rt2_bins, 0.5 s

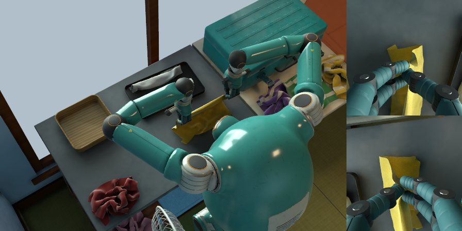R 358 -175 930, 0 1 -100, -100 2 0, 0, tips 0 -9 146, 12 3 147, -12 3 147. L 355 72 930, 1 0 -100, 100 -1 1, 0, tips 0 4 146, 12 -2 147, -12 -2 147. Base. Camera -393 620 2466, 43 -29 -85, -53 -85 2

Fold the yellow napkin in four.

0 112 129 189 127 128 128 255 128 128 128 128 128 128 128 128 128 113 128 190 128 128 128 255 128 128 128 128 128 128 128 128 128 128 128 128
